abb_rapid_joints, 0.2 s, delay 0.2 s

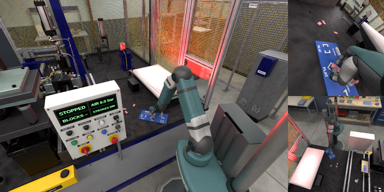R joints 71 33 125 -14 0, 235 -462 18, 0 2 -100, 32 -95 -2, 4, tips 18 32 107, 18 59 108, 6 43 67. Torso joints 646. Base. Camera 357 414 871, -5 -81 -58, -100 7 -1
MoveAbsJ [71.0,33.2,125.0,-14.3,0.5], vmax, fine, tool0;
g_MoveTo 4.0;
Set_thumb [17.7,32.1,106.7];
Set_index [18.2,58.8,108.2];
Set_middle [6.4,43.5,67.2];
Set_torso [646.1];
Set_base [0.0,0.0,0.0];

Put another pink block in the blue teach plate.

MoveAbsJ [71.2,34.6,124.5,-14.9,3.2], vmax, fine, tool0;
g_MoveTo 1.4;
Set_thumb [17.7,32.7,105.3];
Set_index [18.4,55.6,106.7];
Set_middle [6.3,43.5,67.1];
Set_base [0.2,0.0,0.0];
